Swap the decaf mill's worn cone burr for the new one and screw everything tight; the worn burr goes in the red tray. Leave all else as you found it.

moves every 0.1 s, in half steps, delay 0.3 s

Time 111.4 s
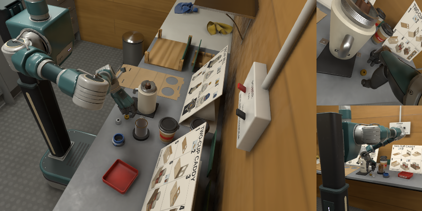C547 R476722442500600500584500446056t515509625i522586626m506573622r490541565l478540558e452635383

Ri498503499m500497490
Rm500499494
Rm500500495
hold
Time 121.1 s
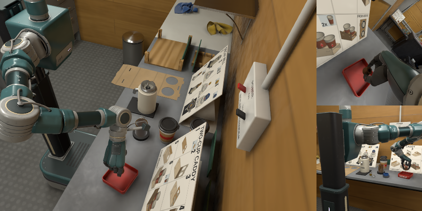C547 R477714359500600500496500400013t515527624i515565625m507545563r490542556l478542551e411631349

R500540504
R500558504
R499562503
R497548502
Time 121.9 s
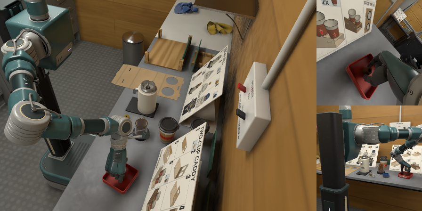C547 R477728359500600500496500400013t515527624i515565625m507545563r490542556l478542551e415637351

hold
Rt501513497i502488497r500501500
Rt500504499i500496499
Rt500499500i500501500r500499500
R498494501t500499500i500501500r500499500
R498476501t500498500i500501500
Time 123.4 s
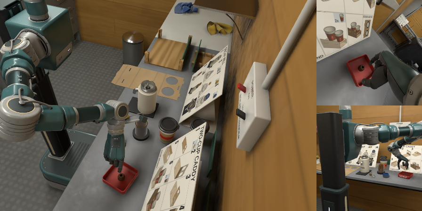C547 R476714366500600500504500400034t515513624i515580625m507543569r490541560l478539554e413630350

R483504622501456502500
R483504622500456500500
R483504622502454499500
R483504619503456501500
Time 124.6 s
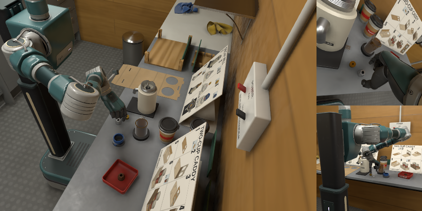C547 R466721433500600499580500440039t515510624i515583625m507544574r490540566l478539559e446638374

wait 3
R501520502500502500500t500506500i500494500
R501540502498506501500t500512500i500489500
R499544503t500512500i500488500
R499534503500504500500t500510500i500488500
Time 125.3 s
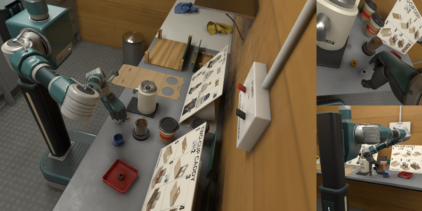C547 R466722433500600500580500440039t515510624i515583625m507544574r490540566l478539559e446639374

R498520501t500509500i501488500
Rt500509500i500494500
Rt500501500i500498500
R497502504t500504499i501492498m500500499r500500499
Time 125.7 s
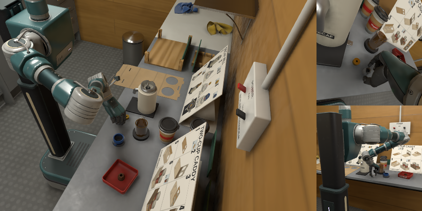C547 R466730433499600500578500437019t515522624i515570625m507544574r490540566l478539559e447644376

Rt501510497i502485496m500500497r500500497l501500497
Rt502515495i503481494
Ri503483494m500500497r500500497
Rt501518495i503482494m500500497r500500497l501500498
Rm500500497l501500498
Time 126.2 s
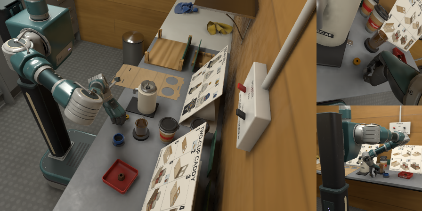C547 R466731433500600500578500437014t515526624i515565626m507544573r490540565l479539558e447645376

Rm500500497r500500497l500500498
hold
Rm500500497r500501497l500500498
R499496503
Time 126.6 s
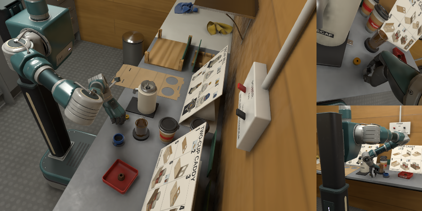C547 R466731433500600500578500437013t515525624i515564625m507544569r490540561l479539555e447645376

R499478503m500500497r500501498l500501498e500478496
R499452503
R499418503499506498500
R499394503499510498500t502518496m500501499r500501499l500501499
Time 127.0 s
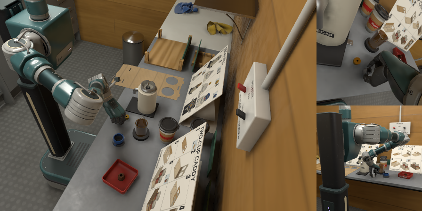C547 R466730433499600500578500437013t515526624i515564625m507544565r490541558l479539553e447645376

R501378502500512500500
R502374503500514500500
R510374510498522501500t502518495r499501499l500501500e492398511
R525380520498532501500e501368547
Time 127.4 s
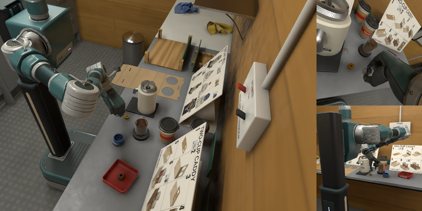C547 R466712433500600500575500433014t515526624i515564625m507545563r490542557l478541551e446635374

R552398540498552501500e519382581
R574424560500570500500e541434599
R591458573500580500500e560484613
R597484576500584500500
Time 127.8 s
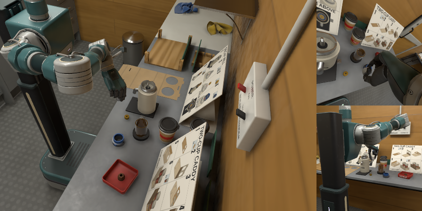C547 R470687435500600500560499420014t515526624i515564625m507545563r490543556l478542551e445614378

R596498575499582498500
R588502568499574498500e550554607
R562512550499554498500e535560576
R536520528499532498500e521548546
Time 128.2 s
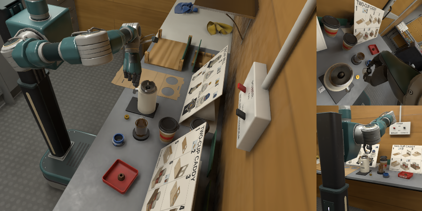C547 R488679451499600500506500400014t515526624i515564625m507545563r490543556l478542551e455607401

R515514510501514497500e511528519
R504504503501504497500
hold
R497498499
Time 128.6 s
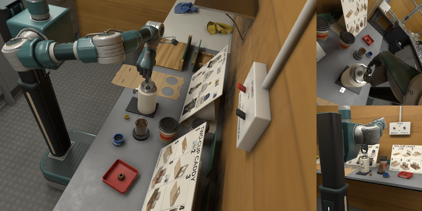C547 R500682460499600499472499404014t515526624i515564625m507545563r490543556l478542551e463617418

hold
hold
hold
hold
hold
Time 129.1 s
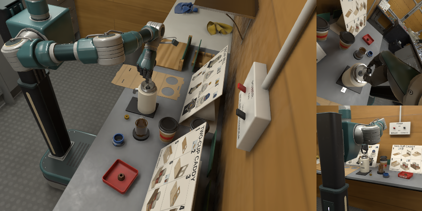C547 R500682460500600500471500404014t515526624i515564625m507545563r490543556l478542551e463618418

hold
R497500499
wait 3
R496504500
R493510499e503520494
R495520498e505530493
R496528500
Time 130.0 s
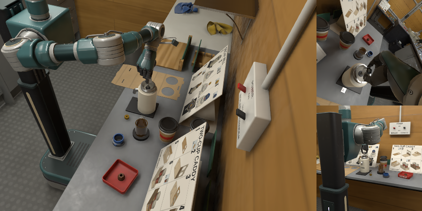C547 R500682460500600500471500404014t515526624i515564625m507545563r490543556l478542551e463618418

R497526502
R497520502
hold
hold
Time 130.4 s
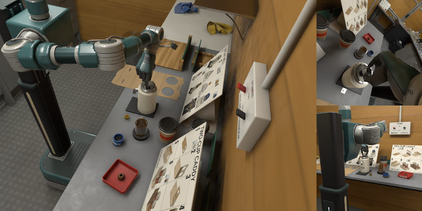C547 R500686459500600500471500404014t515526624i515564625m507545563r490543556l478542551e464623417

hold
R498508501
R498518501e503526496
R497520499e504528500
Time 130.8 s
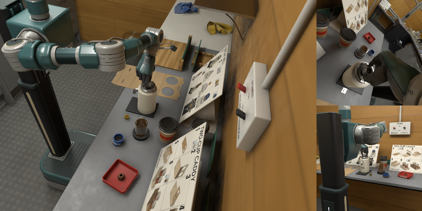C547 R500689459500600500471500404014t516525624i515564625m507545563r490543556l478542551e464624417

R497514499e503520501
Rt500518495i503483495e501514497
hold
hold
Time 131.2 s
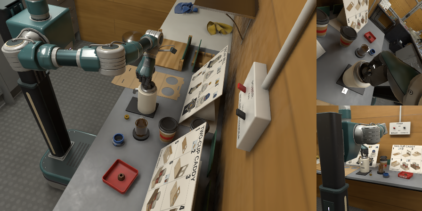C547 R500692459500600500471500404014t516525624i515564625m507545563r490543556l478542551e465627417

hold
Rt500514496i502487496
R498504501t500505499i500496499
Rt500499500i500501500
R498502501t500499500i500501500
R497490502t500499500i500502500
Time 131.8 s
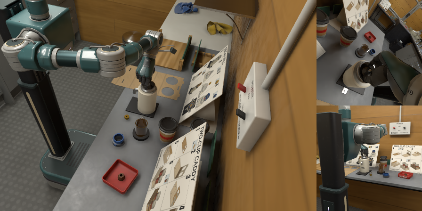C547 R500692459500600500471500404015t516525624i516564626m507545563r490543556l478542551e465629416

R497478502t500498500i500503500e498476505
R498466501e497464506
R498462501t500499500i500503500m500499503r500499502l500499501e496464505
R498464501t500502500m500499507r501497503l501498505e497474502
R498472501m499498507r500498506l500499503e497478502
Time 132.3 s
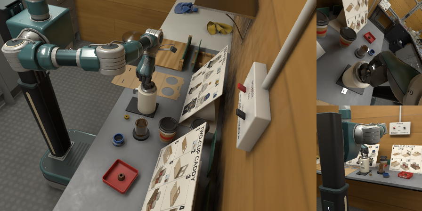C547 R500689459500600500471500404018t515522624i515567626m507545563r490543556l478542551e464627416

R498484501m499500506r500499504l501499505e497484504
Rm500500502l501499504e499494503
Rm500500502r500500502
Rm500500502r500500502
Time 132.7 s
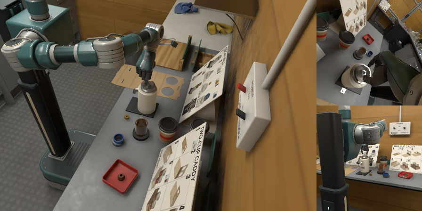C547 R500683459500600500471500404018t515524624i515569626m506543570r490540561l478540555e463621417

Rm500500502r500500502l500500502
Rm500500502r500500502
Rr500500502
hold
Rr500500501
Rt499497501i500505501m500500504
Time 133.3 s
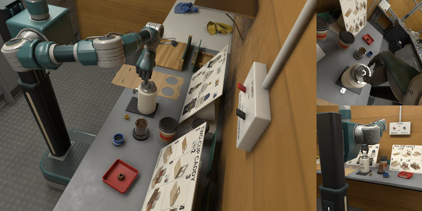C547 R500683459500600500471500404017t515524624i516570626m506543573r490540564l478539559e463620417

Rt499486502i500517502m499503521
Rt500473501i503526501m498524542
Rt500470498i507527498m499554544
Rt500479496i507519496m501553526
Ri505509497m502538506
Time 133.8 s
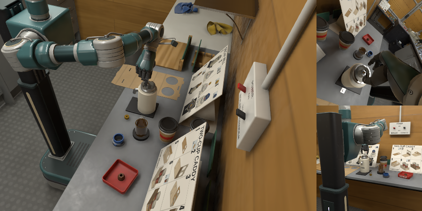C547 R500683459500600500471500404033t515515626i516582628m506544589r490540566l478539560e463620417

Rt500496499m501516500
hold
Rm500502500
R498498501t500501501i500501500m500499500
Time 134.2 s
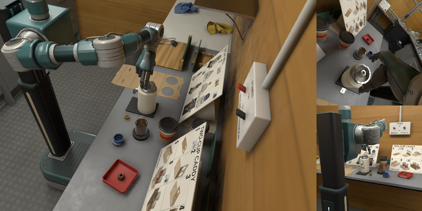C547 R500683459500600500471500404096t515489623i523603625m506599626r490540566l478539560e463620417

R497482502t500506502i500496500m500494500
R496460500500496500500t500512502i500491500m500488500e491464500
R477456488500472500500t500514501i500490500m500489500e479438479
R453468469500440500500i501491499m500489500e459406454
R434484454500418500500i501491500m500488500e447410429
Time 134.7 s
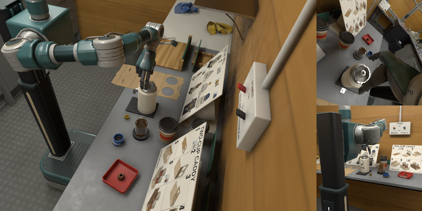C547 R500681459500600500471500404096t515489623i523600626m506604626r490540566l478539560e463619417

R426494449501408502500i500497500m500495500e443438410
R426514449501404502500t500502498i500496500m500495500
R428532453501406502500t500504500i500501500m500499500
R442564466501422502500i500497499m500495499l501500499
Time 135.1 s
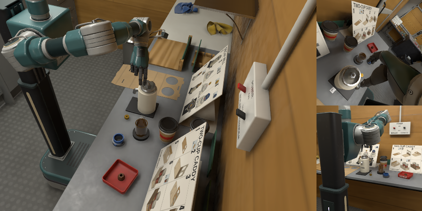C547 R492675453501600500508500400068t515505626i524587625m506588626r490540566l478539560e456602408

R464598481500444500500t500502500i500498500m500499500l501500500e497562445
R483620494498462501500t500503500e522582474
R494626501498476501500t500499499i500499500m501500500e532584496
R496622505500484500500t500506500i500496500m500496500r500500499l500500499e532578508
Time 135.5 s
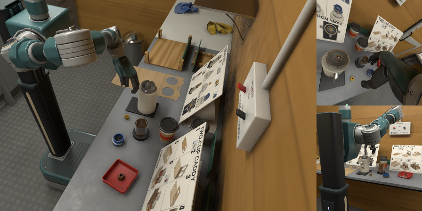C547 R479679444500600500563500422063t515507625i524585626m506584626r490540566l478539560e446601388

R497616502502486499500t500502500i500501500m500500499r500501500l500499500
R497594499501490497500i500501500m500501500r500500501l500499500
R498566501i500502500r500500501l500500501
R497536504l500501500
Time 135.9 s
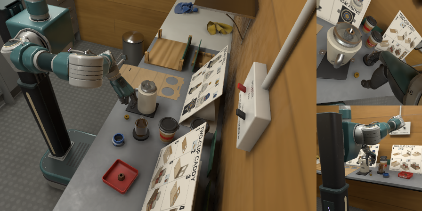C547 R476705442499600499581500441058t515509624i524582625m506582625r490540566l479539560e452618386

R499514503
hold
hold
hold
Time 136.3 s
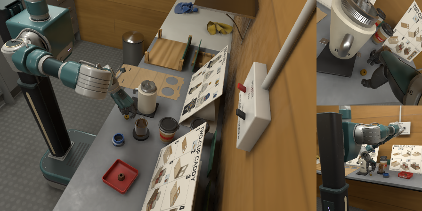C547 R476722442500600500584500446056t515511625i524582625m506583625r490540566l479539560e455629387

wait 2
R498516501t500504500i500496500m500496500
R497534499t500505500i500495500m500495500
R497538499499500503500i500495500m500495500
R498528501t500504500i500495500m500495500
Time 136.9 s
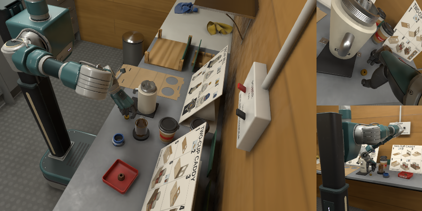C547 R476723442500600500584500446056t515511625i524583625m506583625r490540566l479539560e455629387

R497516504t500504500i500495500m500495500
Rt500504500i500495500m500495500
Rt500504500i500495500m500495500
Rt500505500i500494500m500495500
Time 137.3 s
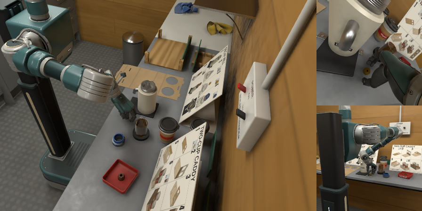C547 R476730441499600500584501446045t515516625i524577625m506577625r490540566l479539560e456634388

Rt500505500i500494500m500495500
Rt500505500i500494500m500495500
Rt500505500i500494500m500495500
Rt500505500i500494500m500495500
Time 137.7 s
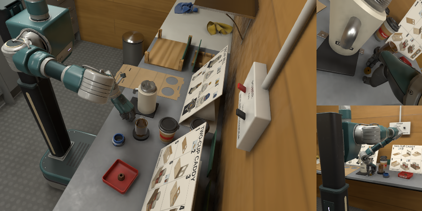C547 R476731441500600500584500446036t515521625i524572626m506571625r490540566l479539560e456634388

R498502501500500500500t500505500i500493500m500495500
Rt500505500i500493500m500495500
Rt500501500i499493500m500500499
Rt500508497i499496498m500497498r500500499l500500499
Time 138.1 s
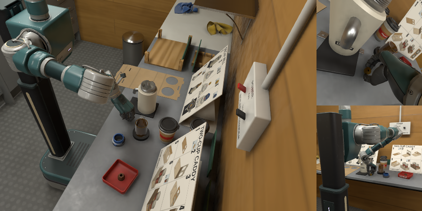C547 R476730441500600500584500446022t515527625i524565626m506564625r490540566l479539560e456634388

R497500502t501515496i498494497m500494498r500500497l500500497
R497480502t502520494i498491496m499492497l501500497
R499452503500498500500r500500497
R501418502500494500500t501517495r500500497l501501498
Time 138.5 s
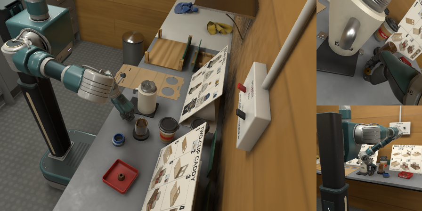C547 R476730441500600500584500446018t515528625i524561627m506562625r490540566l478539560e456634388

R499394503500490500500i498490497r500500497l501500498
R499380503500486500500r500500497l500500498
R502376503500484500500r500500497l500500498e451402473
R503374505500482500500
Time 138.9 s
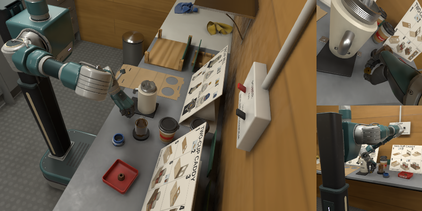C547 R476721441500600500585500448016t515530624i524561626m505561625r490540562l479540556e454627386

R510376510500474500500r500501498l500501498
R530398525501450502500
R552424540501426502500
R567460550500412500500r499501498l500501499
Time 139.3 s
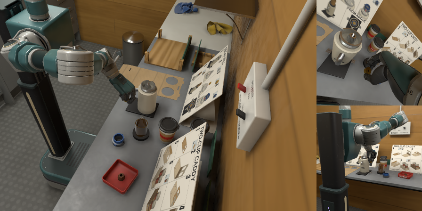C547 R476695441500600500591500458016t515530624i524561626m505561625r490540559l479540553e444607380

R574488555500408500500e501516490
R570506553502412499500e514520501
R563508547502420499500r500502499l500500499e523516512
R548512537502438499500e527520515
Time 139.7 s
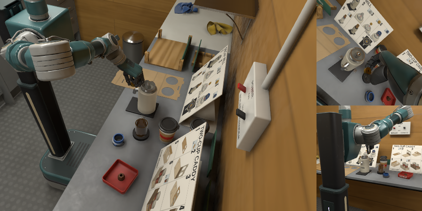C547 R485679449499600500600501504016t515530624i524561626m505561625r490541557l478541552e435600374

R532520526502458499500e525524512
R515520515502478499500e516522505
Re507512501
R499502503
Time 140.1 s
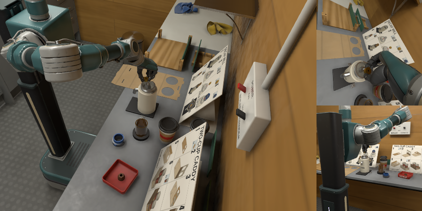C547 R498679458499600499582501557016t515530624i524561626m505561625r490543556l478542551e439603377

hold
hold
R499500503500500500500
hold
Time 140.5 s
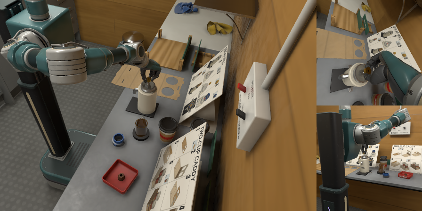C547 R500682460500600500576500565016t515530624i524561626m505561625r490543556l478542551e441606377

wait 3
R497500504
hold
hold
R497504504
R497508504
R497512502
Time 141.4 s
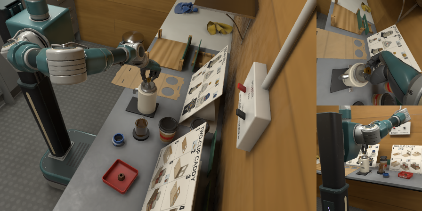C547 R500682460500600500576500565016t515530624i524561626m505561625r490543556l478542551e441606377

R498510501
hold
hold
hold
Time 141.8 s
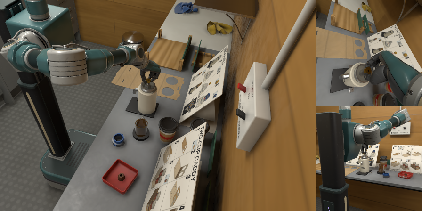C547 R500684460500600500576500565016t515530624i524561626m505561625r490543556l478542551e442607378

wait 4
R501504502
hold
R499504503t501517494m501494498
hold
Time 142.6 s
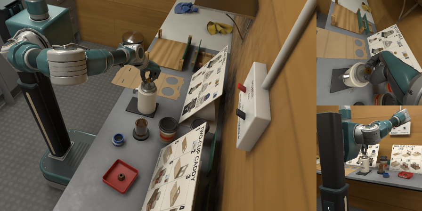C547 R500684460500600500576500565015t515530624i524561626m505560625r490543556l478542551e442607377

R496498505
hold
R495498503
hold
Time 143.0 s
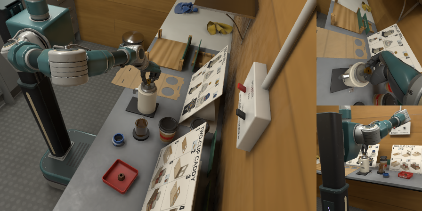C547 R501684460500600500576500565016t515530624i524561626m506561625r490543556l478542551e442607378

R497498502
hold
R498500501
hold
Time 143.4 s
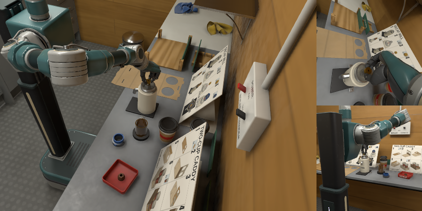C547 R500684460500600500576500565016t514531624i524561626m506562625r490543556l478542551e442607377

R499500503
hold
Rt503516495i498489496m499492497
hold
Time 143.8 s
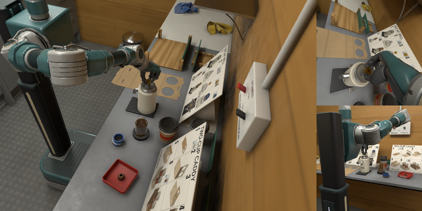C547 R500684460500600500576500565016t514531624i524561626m507562625r490543556l478542551e442607377

hold
R499502503t504524492i497486495m500489495
R497506504t504527490i497485494m500487494
R497506504
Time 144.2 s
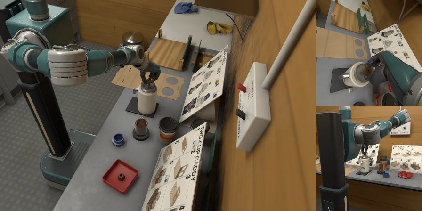C547 R500684460500600500576500565015t514531624i524561626m506561625r490543556l478542551e442607377

R497506504500504500500i498484494
R497504502498520501500t504528489
R495504503498542501500i497485494m500489495
R496502505498570501500e519510517
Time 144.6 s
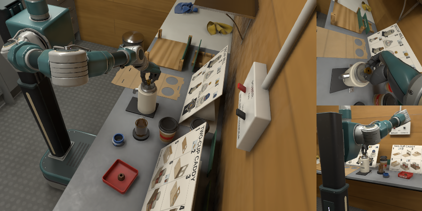C547 R500685460500600500576500565015t515531624i523561625m506560625r490543556l478542551e442607377

R497502504498592501500
R497502504499602498500
R497502504497606499500
R497502504497608499500
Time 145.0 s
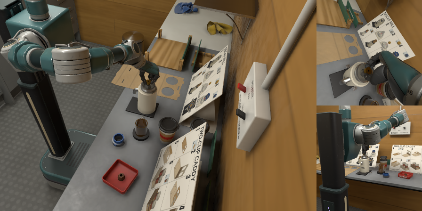C547 R500685460499600500592501540015t514531624i524560625m506561625r490543556l478542551e444607380

R499500503497608499500e542496593
R499500503497608499500
R499500503497608499500
R499500503498606501500
